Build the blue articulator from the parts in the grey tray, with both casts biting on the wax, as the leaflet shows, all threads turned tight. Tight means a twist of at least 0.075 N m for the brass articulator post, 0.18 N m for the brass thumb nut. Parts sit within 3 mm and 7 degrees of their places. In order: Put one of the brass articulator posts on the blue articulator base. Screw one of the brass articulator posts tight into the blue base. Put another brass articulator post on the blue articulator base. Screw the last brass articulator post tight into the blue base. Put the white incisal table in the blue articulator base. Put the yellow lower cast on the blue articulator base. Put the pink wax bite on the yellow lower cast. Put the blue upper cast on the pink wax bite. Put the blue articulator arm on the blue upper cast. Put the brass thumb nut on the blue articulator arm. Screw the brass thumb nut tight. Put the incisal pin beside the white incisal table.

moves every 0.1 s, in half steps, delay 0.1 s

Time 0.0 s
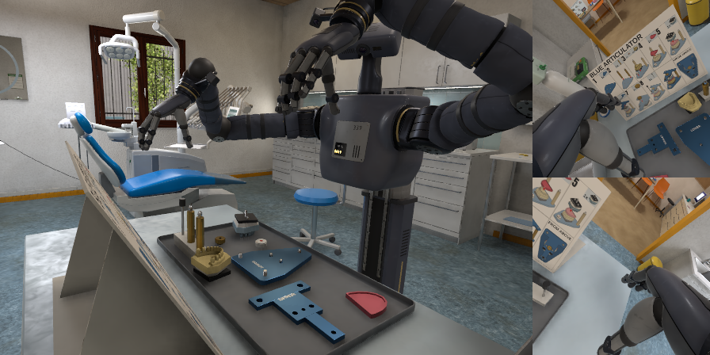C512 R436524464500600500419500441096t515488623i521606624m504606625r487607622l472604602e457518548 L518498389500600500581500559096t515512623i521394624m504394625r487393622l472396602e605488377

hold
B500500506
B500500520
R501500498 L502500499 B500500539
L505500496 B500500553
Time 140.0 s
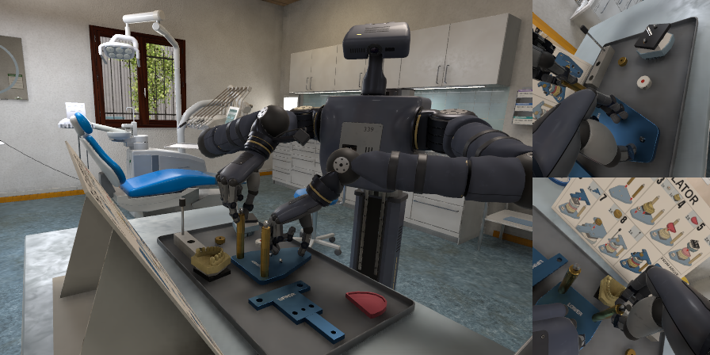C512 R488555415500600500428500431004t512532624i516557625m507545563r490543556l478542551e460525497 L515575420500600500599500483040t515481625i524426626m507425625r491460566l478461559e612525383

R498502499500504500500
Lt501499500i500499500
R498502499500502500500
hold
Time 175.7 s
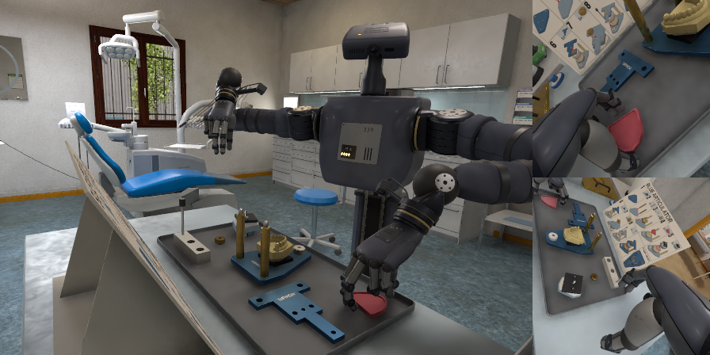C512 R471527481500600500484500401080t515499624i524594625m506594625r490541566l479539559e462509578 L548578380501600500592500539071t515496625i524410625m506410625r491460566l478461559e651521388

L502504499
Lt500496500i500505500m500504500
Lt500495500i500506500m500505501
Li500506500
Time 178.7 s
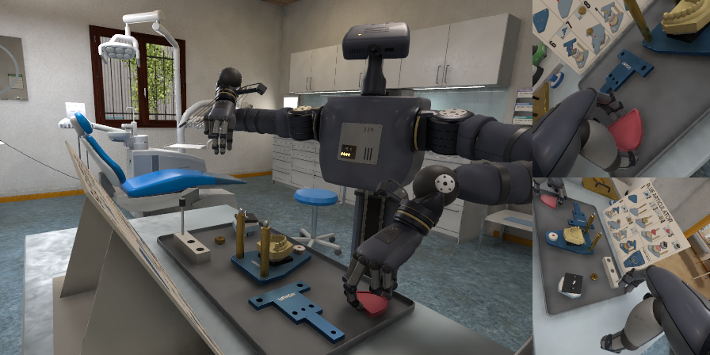C512 R471527481500600500484500401080t515499624i524594625m506594625r490541566l479539559e462509578 L548578380500600500592500539053t515490624i524421625m507422625r490459558l478459553e651521388

L501474502
L495466506500498500500
L486456510r500499499
L477446520500496500500
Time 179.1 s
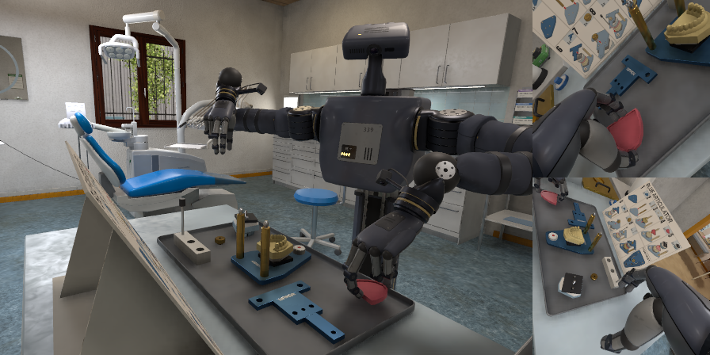C512 R471527481500600500484500401080t515499624i524594625m506594625r490541566l479539559e462509578 L548572381500600500592500540053t515490624i524422625m507422625r490458556l478458551e651520388

L470440526500496500500
L463436530500494500500
L458436535502494499500
L454446541502494499500e440478482
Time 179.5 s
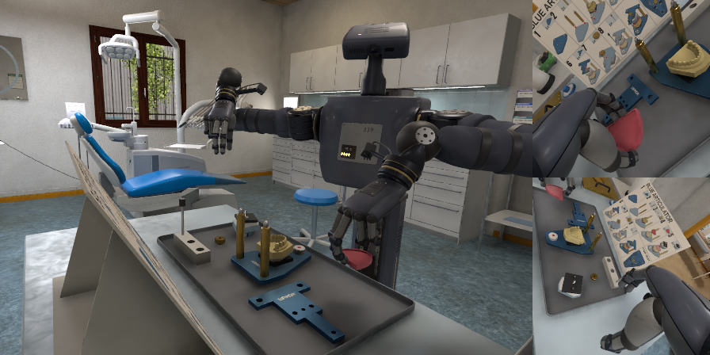C512 R471527481500600500484500401080t515499624i524594625m506594625r490541566l479539559e462509578 L541558387500600500590500544053t515490624i524422625m507422625r490457556l478458551e644517385

L451458544500494500500e433478485
L444474548500492500500
L438486552500490500500
L435494555500490500500
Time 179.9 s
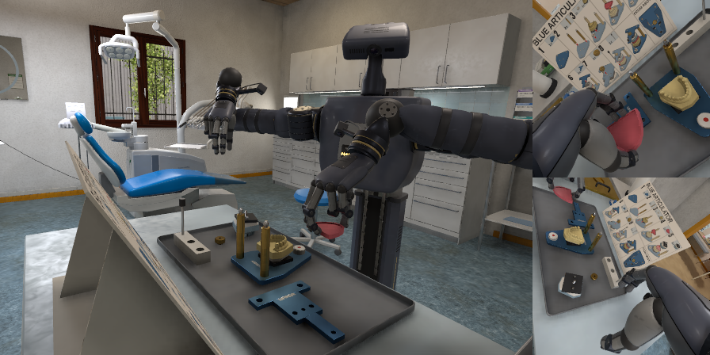C512 R471527481500600500484500401080t515499624i524594625m506594625r490541566l479539559e462509578 L527550398500600501587500550053t515490624i524422625m507422625r490457556l478458551e624513381

L433500556498492501500
L437508554498492501500
L442516551500492500500e416502513
L454524541500494500500e433504514
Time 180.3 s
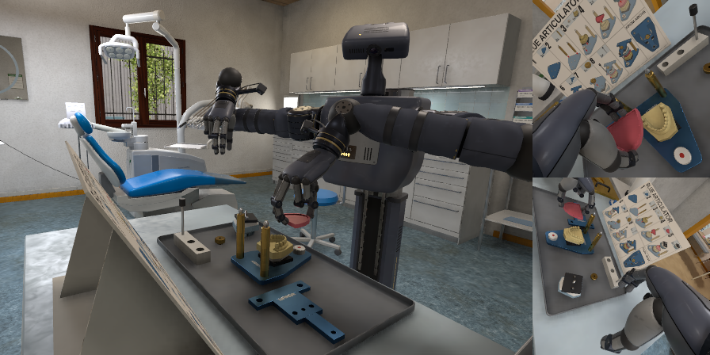C512 R471527481500600500484500401080t515499624i524594625m506594625r490541566l479539559e462509578 L515551409500600500584500554053t515490624i524422625m507422625r490457556l478458551e608513382

L466528531500496500500
L479526521500496500500
L488520510
L495510504
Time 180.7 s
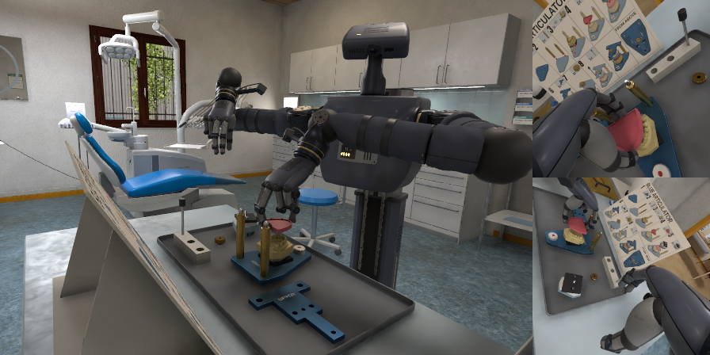C512 R471527481500600500484500401080t515499624i524594625m506594625r490541566l479539559e462509578 L508557415501600500582500557053t515490624i524422625m507422625r490457556l478458551e597515384

L501504502501500502500
hold
hold
L500500500
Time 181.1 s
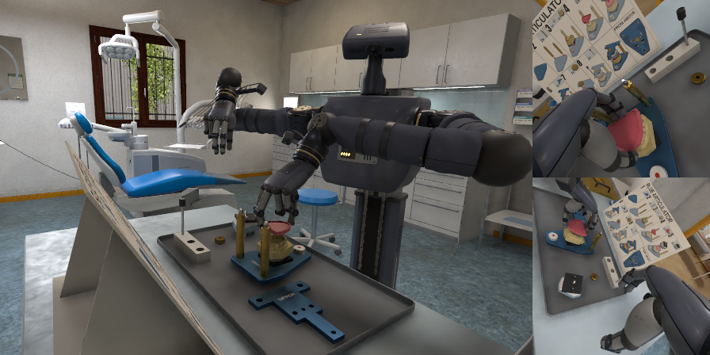C512 R471527481500600500484500401080t515499624i524594625m506594625r490541566l479539559e462509578 L508558415500600500582500557053t515490624i524422625m507422625r490457556l478458551e596516384

L499504498
L499510498
L499514498500498500500
L499516498
L500518500
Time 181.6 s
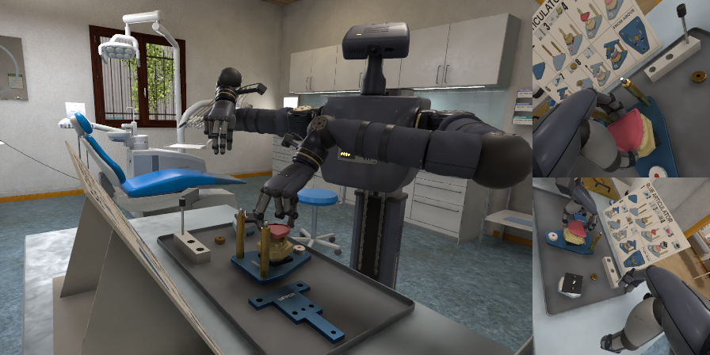C512 R471527481500600500484500401080t515499624i524594625m506594625r490541566l479539559e462509578 L508560415500600500581500558053t515490624i524422625m507422625r490457556l478458551e596517385

L500518500
L500514500
L500508500t501491500m499504500
L500504500
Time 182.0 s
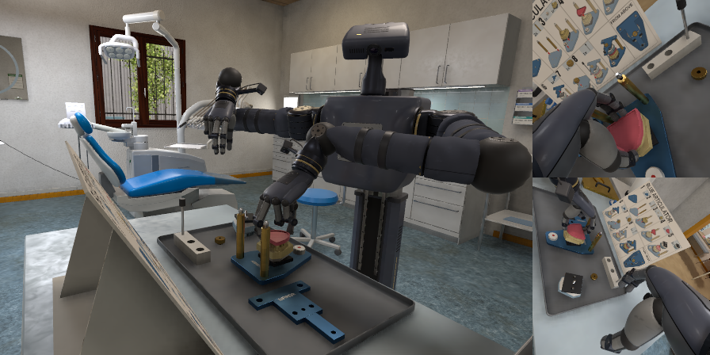C512 R471527481500600500484500401080t515499624i524594625m506594625r490541566l479539559e462509578 L508563414500600500581500558053t515490624i524422625m507422625r490457556l478458551e596520385

hold
L502502499
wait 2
Lt501493500i500503500
Lt500498500i500501500m500501500
Lt500501500i500499500m500499500
Lt500502500i500498500m500498500
Lt500503500i500497500m500497500
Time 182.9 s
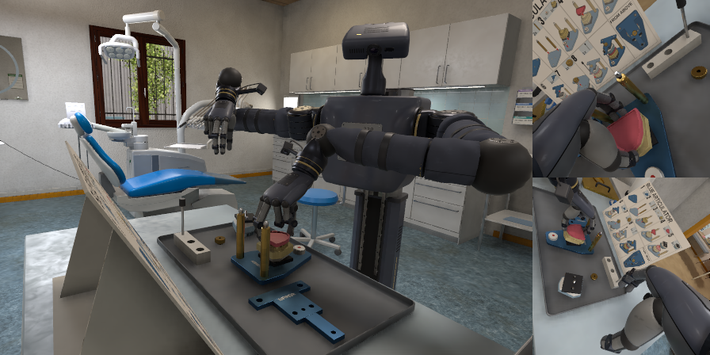C512 R471527481500600499484500401080t515499624i524594625m506594625r490541566l479539559e462509578 L508564414500600500581500558055t515491625i524420625m506420626r490457556l478458551e597520385

L500500500t500504500i500496500m500496500
Lt500504500i500493500m500492500r500500503l500502504
Lt500502500m500494500r500501504l500501503
Lr500502507l501502506
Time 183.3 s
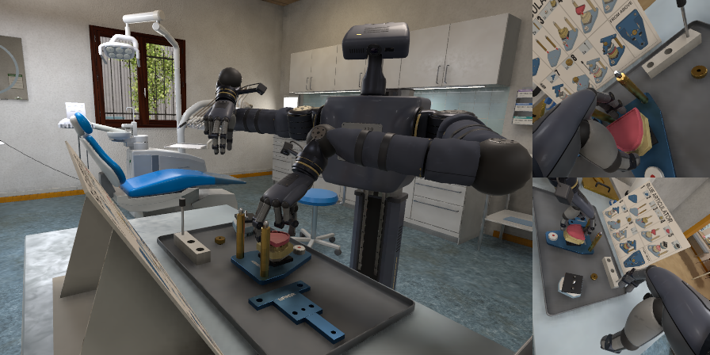C512 R471527481500600500484500401080t515499624i524594625m506594625r490541566l479539559e462509578 L508564414500600500581500558066t515495625i524414625m506414626r490458557l478460553e597520385

Lr500501504
R502502499t500504500i500497500m500497500 Lr500500504l500500503
R505508494502496499500t500506500i500496500 L500496500r500500502l500500502
R509518489502492501500t500503500i500497500 L500490500r500500502l500500502
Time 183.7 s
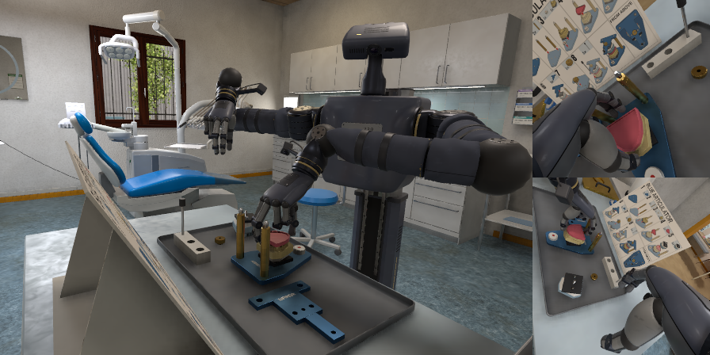C512 R472528480500600500485500401074t515502624i524591625m506592625r490541566l479539559e462509578 L508564414500600500581500558068t515495625i524412625m506412626r490459564l478460558e596520385

R518534476501486502500 L502482499r500500502
R528550467500482500500 L508476498r500500502
R535564458500476500500 L523470493r500501501
R539574451500472500500 L538464488499504498500e540474486
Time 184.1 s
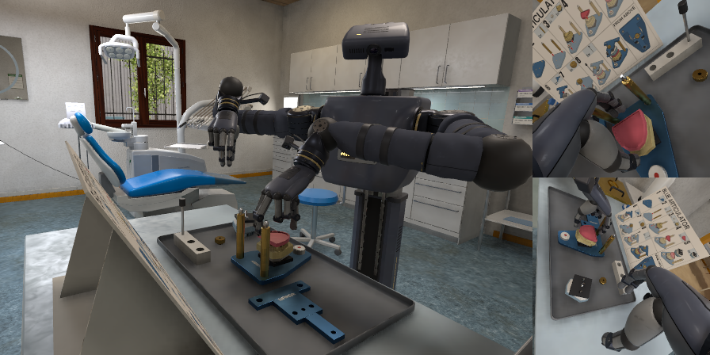C512 R477538474500600501499501400073t515503624i524590625m506591625r490541566l479539559e459513572 L510559414500600500581500558068t515495625i524412625m506412626r490459566l478461559e598517384

R541578448500472500500e479532452 L557462481499506498500e561472482
R541576450498472501500e483532451 L574462476500508500500
R537566457498476501500 L584460475500508500500
R531558465500480500500 L589460475502508499500
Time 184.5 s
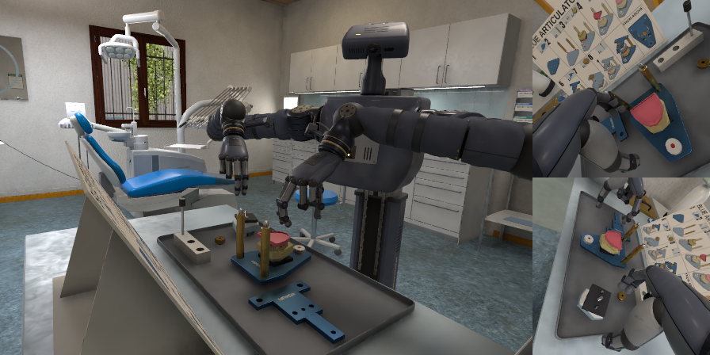C512 R486554463500600501519501402073t515503624i524590625m506591625r490541566l479539559e455521561 L525550409500600499584500554068t515495625i524412625m506412626r490460566l478461559e615512381

R522540475500486500500 L590460473502510499500
R514524483498490501500 L590462473499510498500
R506510492 L590460473499510498500
R502502499 L590460473502510499500
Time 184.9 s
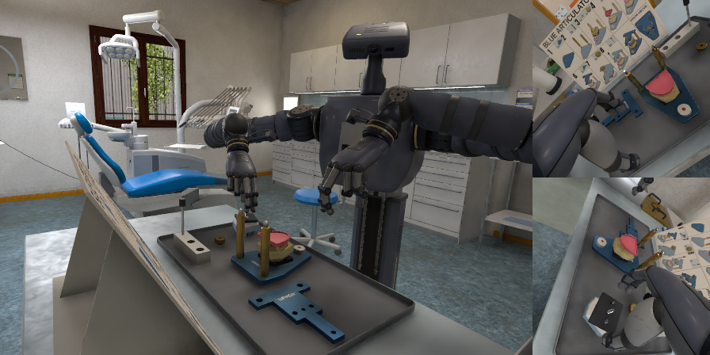C512 R489561459500600500527501404073t515503624i524590625m506591625r490541566l479539559e454525556 L545542403500600499588500547068t515495625i524412625m506412626r490460566l478461559e639509383

L590460473502510499500
L590462473500508500500
L588462473500508500500
L586462474501510498500
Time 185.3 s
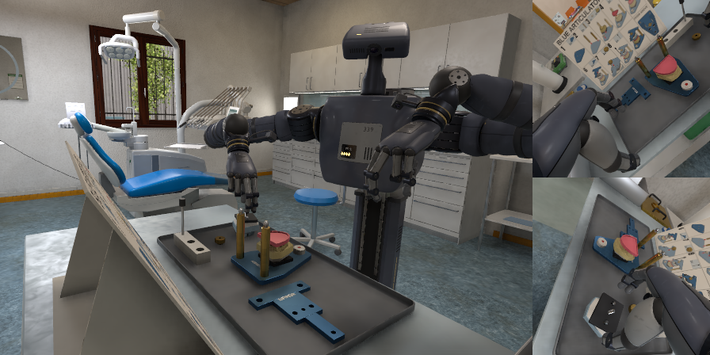C512 R489561459500600500527500404073t515503624i524590625m506591625r490541566l479539559e454525556 L562534398499600500591501542068t515495625i524412625m506412626r490460566l478461559e658508390

L577466477501508498500
L563472479500506500500
L543480485500504500500
L527488492
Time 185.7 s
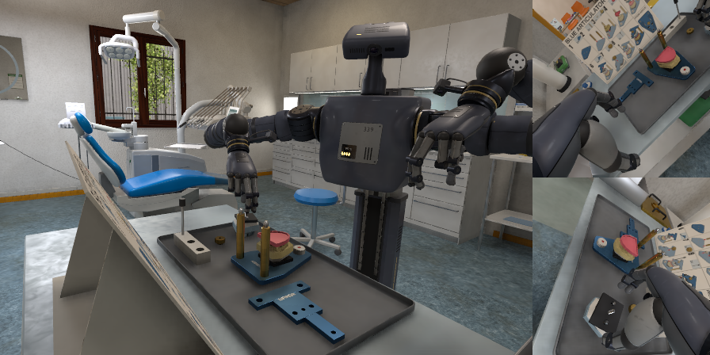C512 R489561459500600500527500404073t515503624i524590625m506591625r490541566l479539559e454525556 L578527393500600500593500537068t515495625i524412625m506412626r490460566l478461559e676507403

L511494497499502498500
hold
L499500498
hold
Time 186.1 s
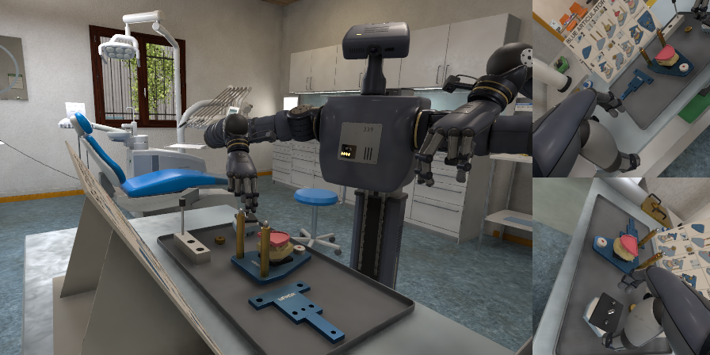C512 R489561459499600500527500404073t515503624i524590625m506591625r490541566l479539559e454525556 L580526393500600500593500536068t515495625i524412625m506412626r490460566l478461559e677507404

R500500500
R500504500
R499508498499500498500
R499514498
R500520500
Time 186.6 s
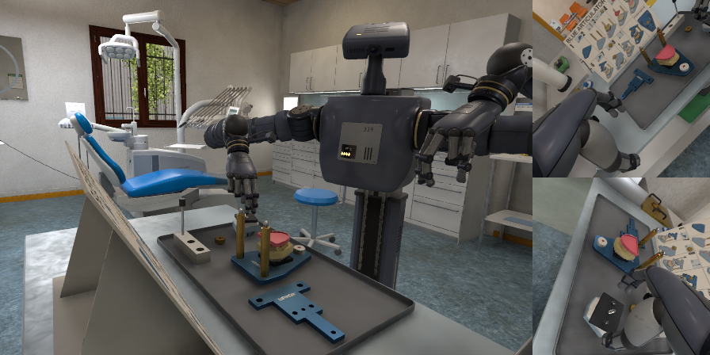C512 R489561459500600500527500404073t515503624i524590625m506591625r490541566l479539559e454525556 L580526393500600500593500536068t515495625i524412625m506412626r490460566l478461559e677507404

R500526500
R498526501
R500522500
R500518500
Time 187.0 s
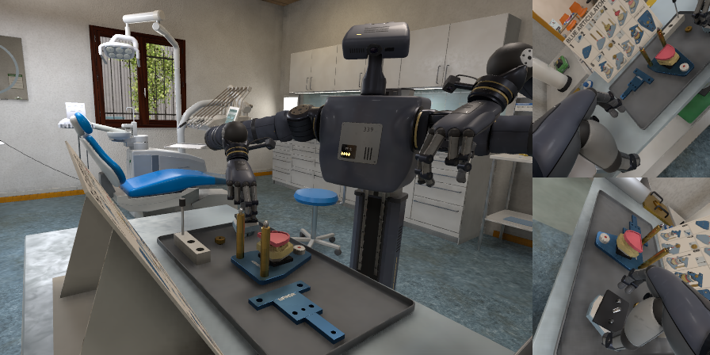C512 R489567459500600500527500404073t515503624i524590625m506591625r490541566l479539559e455527557 L580526393501600500593500536068t515495625i524412625m506412626r490460566l478461559e677507404

R500512500
R500506500
hold
hold
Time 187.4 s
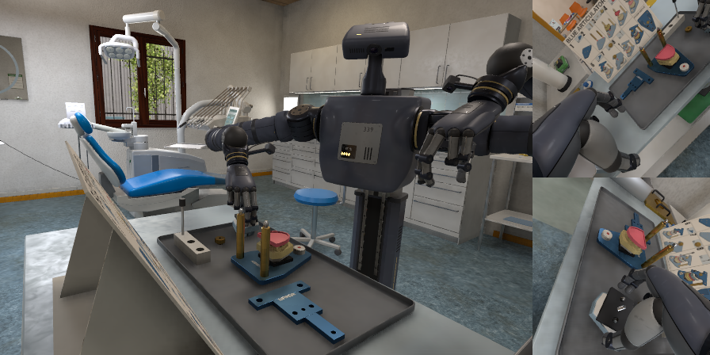C512 R489569459500600500527500404073t515503624i524590625m506591625r490541566l479539559e455528557 L580526393501600500593500536068t515495625i524412625m506412626r490460566l478461559e677507404

R500500500t500504500i500495500m500496500
Rt500505500i500494500m500495500
Rt500505500i500494500m500495500
Rt500505500i500494500m500495500
Rt500504500i500494500m500495500
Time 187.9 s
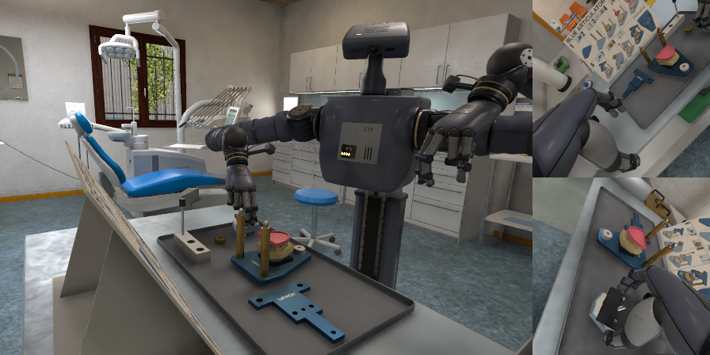C512 R489569459500600500527500404062t515508624i524584625m506586625r490541566l479539559e455528557 L580526393501600500593500536068t515495625i524412625m506412626r490460566l478461559e677507404

Rt500504500i500495500m500495500
Rt500504500i500500501m500495500
Rt500499500i500501500m500495500
Rt500504500i500497500m500498500
Rt501513499i500493499m500495499r500500498l500501498
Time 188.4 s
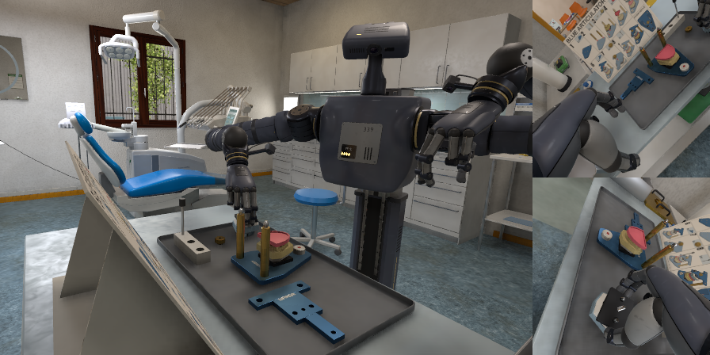C512 R489569459500600500527500404055t515510624i524581625m506581626r490541566l479539559e455528557 L580526393500600500593500536068t515495625i524412625m506412626r490460566l478461559e677507404

Rt501522497i499489499m500492498r500500497l501500497
Rt501523497i499489499m500490498l501501497
Rt501523496i499488498m500488497r500500497l501501497
Ri499487498r500500497
Rl500500498
Rr500500497l500500498
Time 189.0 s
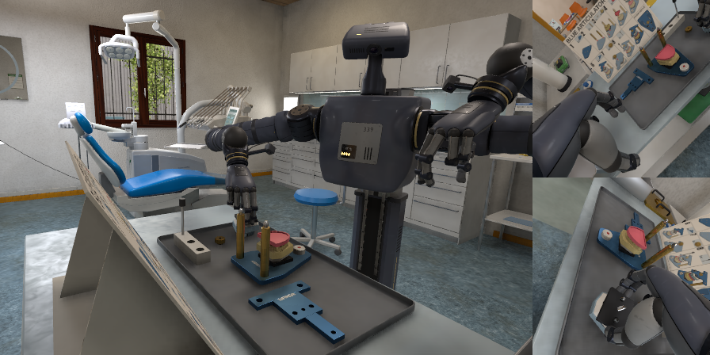C512 R489569459500600500527500404053t515512624i524580625m506580625r490540560l479540554e455528557 L580526393501600500593500536068t515495625i524412625m506412626r490460566l478461559e677507404

hold
Ri499488499r500501497l500501498
R500494500
R500488500
R501478498r500501498l500501499
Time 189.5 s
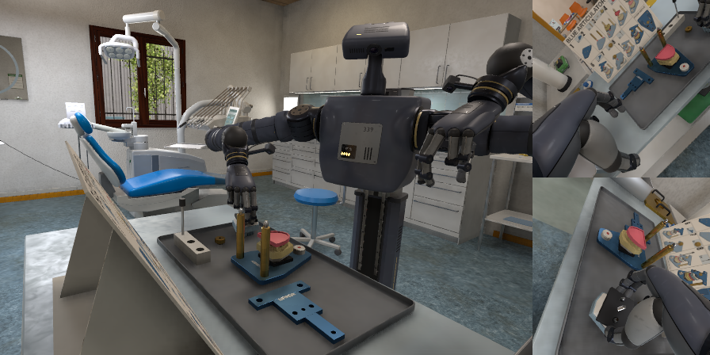C512 R489569459500600500527500404053t515512624i524580626m506580625r490541558l478541552e455528557 L580526393501600500593500536068t515495625i524412625m506412626r490460566l478461559e677507404

R504472493500498500500
R510464478500494500500
R516460462500492500500
R524462441500488500500
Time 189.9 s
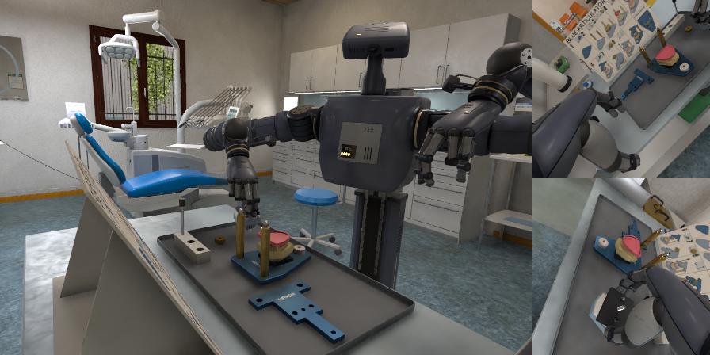C512 R490562456500600500530500404053t515512624i524580626m506580625r490542556l478542551e454527553 L580526393501600500593500536068t515495625i524412625m506412626r490460566l478461559e677507404

R533466423500484500500
R538468411500482500500
R539466407501480502500e504498380
R541466406499480502500e511488384
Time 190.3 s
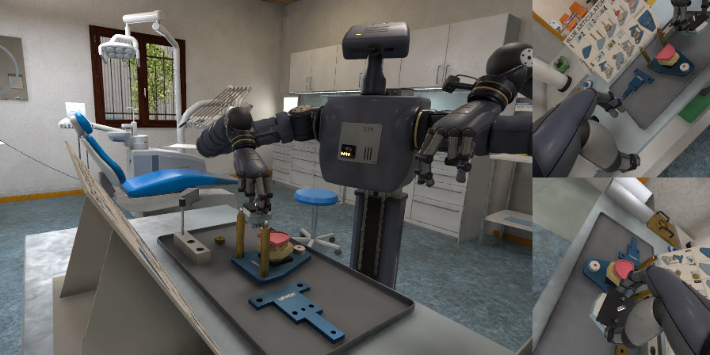C512 R498554436500600501543501410053t515512624i524580626m506580625r490542556l478542551e453530524 L580526393501600500593500536068t515495625i524412625m506412626r490460566l478461559e677507404

R540468411498480501500
R535472421500482500500
R528474433498486501500
R521482452498490499500
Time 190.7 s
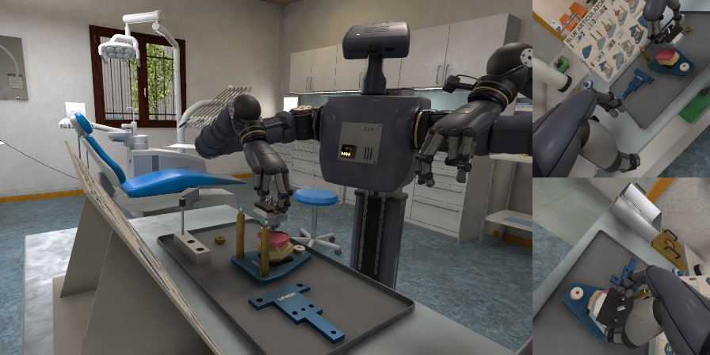C512 R505549420500600501554501416053t515512624i524580626m506580625r490542556l478542551e456527507 L580526393501600500593500536068t515495625i524412625m506412626r490460566l478461559e677507404

R512490471498494501500
R505494488
hold
hold
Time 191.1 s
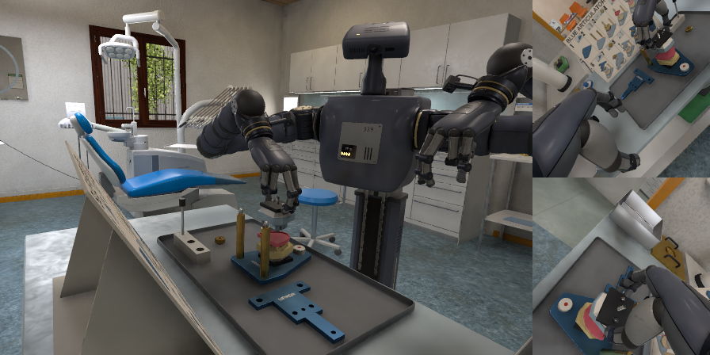C512 R508547414499600500557500418053t515512624i524580626m506580625r490542556l478542551e459526499 L580526393501600500593500536068t515495625i524412625m506412626r490460566l478461559e677507404

hold
hold
R500500500499500498500
R501502502
R499504502499498498500
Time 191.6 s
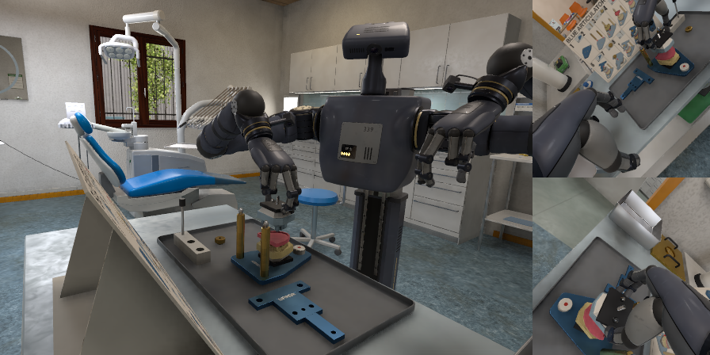C512 R508547414500600500557500418053t515512624i524580626m506580625r490542556l478542551e459527500 L580526393500600500593500536068t515495625i524412625m506412626r490460566l478461559e677507404

R499508502
R501512502500498500500
R501516502
R501516502500498500500
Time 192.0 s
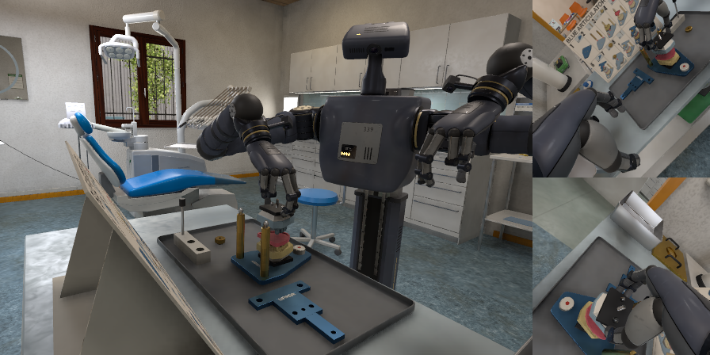C512 R508550414501600500558499419053t515512624i524580626m506580625r490542556l478542551e459528500 L580526393501600500593500536068t515495625i524412625m506412626r490460566l478461559e677507404

R501514502t502523497r500501499
R501512502
R501508502
R500504500
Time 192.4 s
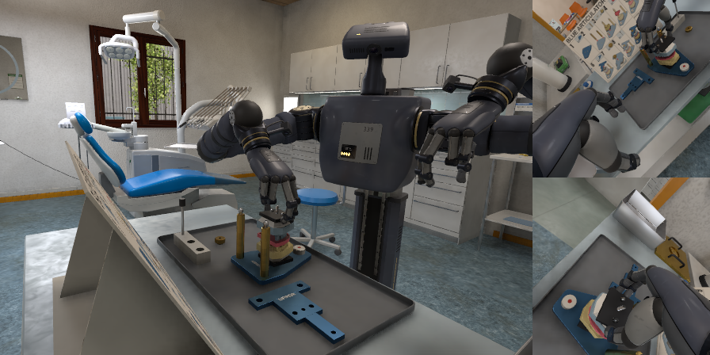C512 R508553415501600500559499419053t515512624i524580626m506580625r490543556l478542551e459530501 L580526393501600500593500536068t515495625i524412625m506412626r490460566l478461559e677507404

R500502500
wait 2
R500502500t501512499i499494499m500494499
Rt501500500i500499500m500499500
Rt500499500i500502500m500502500
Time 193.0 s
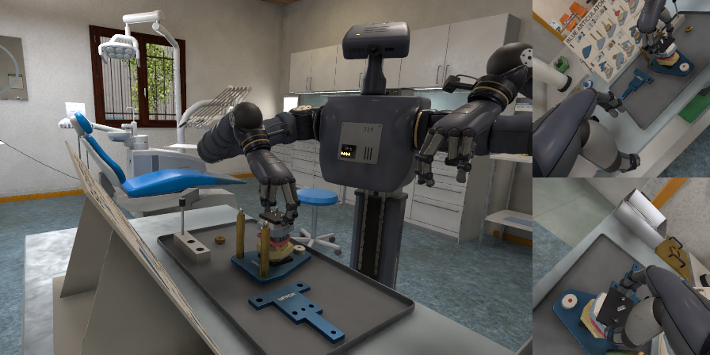C512 R508553415501600500559499419055t515511624i524580625m506580625r490543556l478542551e459530501 L580526393500600500593500536068t515495625i524412625m506412626r490460566l478461559e677507404

R501502502t500498500i500503500m500503500
Rt500497500i500504500m500504500
Rt500493500i500507500m500507500r500499502l500499501
Rt500495500r500498506l500500503
Rr500499504l501498504
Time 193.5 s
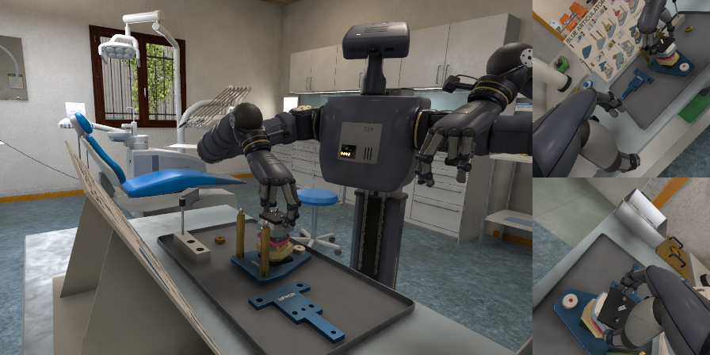C512 R508554415501600500559499419068t515505625i524588626m506588625r490542558l478541552e459530501 L580526393501600500593500536068t515495625i524412625m506412626r490460566l478461559e677507404

Rr500497504l501498506
Rr500499505
R500498500l500499504
R500494500501498502500r500501503
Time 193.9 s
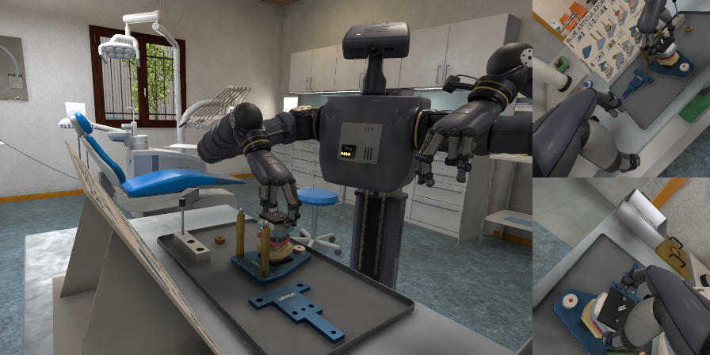C512 R508554415501600500559499419070t515504625i524589626m506589625r490540563l479539558e459530501 L580526393500600500593500536068t515495625i524412625m506412626r490460566l478461559e677507404

R499484498501500502500r500500502
R501476498501504502500
R503468491500510500500t500501500
R505464482500520500500
